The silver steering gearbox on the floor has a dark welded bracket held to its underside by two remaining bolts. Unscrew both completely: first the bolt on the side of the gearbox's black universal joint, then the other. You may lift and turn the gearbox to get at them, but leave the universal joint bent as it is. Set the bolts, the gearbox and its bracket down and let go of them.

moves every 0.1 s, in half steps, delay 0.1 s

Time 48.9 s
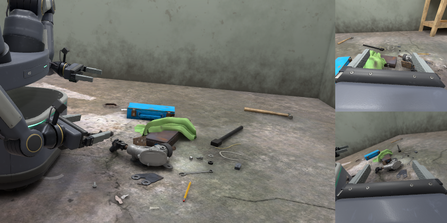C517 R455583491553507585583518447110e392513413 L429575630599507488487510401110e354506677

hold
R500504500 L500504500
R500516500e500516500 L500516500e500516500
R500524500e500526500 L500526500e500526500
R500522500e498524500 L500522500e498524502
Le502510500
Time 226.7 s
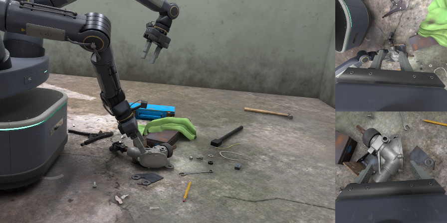C517 R488627567552585510514503401096e448518513 L484552624469591474575541552040e442469598

R486478498
hold
hold
hold
R482498516498488506460
R461498535496474512460
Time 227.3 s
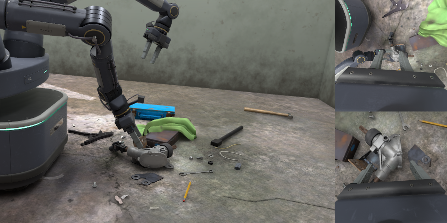C517 R485624567552585510514503401096e449514511 L484552624469591474575541552040e442469598

R445496551496462514460
R434498560498454516500
R426504564500450518460
R422512568500446518460
R424522566502446516460
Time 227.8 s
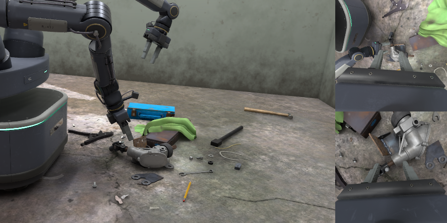C517 R470624580534591523547504412056e447510517 L484552624469591474575541552040e442469598

R428528562504450514460
R436534556506454512460
R451536545506462510470
R469540525506474506500
R488538508504486502500
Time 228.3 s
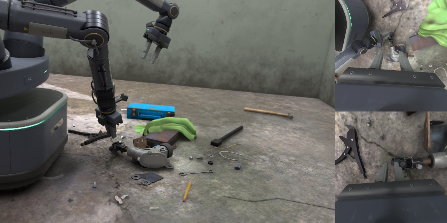C517 R452632596509593535579514441016e445519524 L484552624469591474575541552040e442469598

R500532500
R504526496
R504518496
R502514498
R504510498
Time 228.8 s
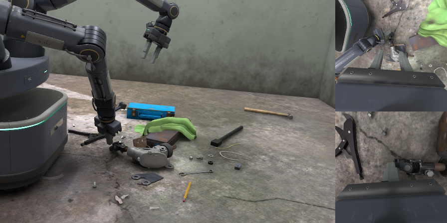C517 R451641597506593537582516446000e443529522 L484552624469591474575541552040e442469598

R502508498
hold
hold
R500490498500500500540
R498474496500500500540
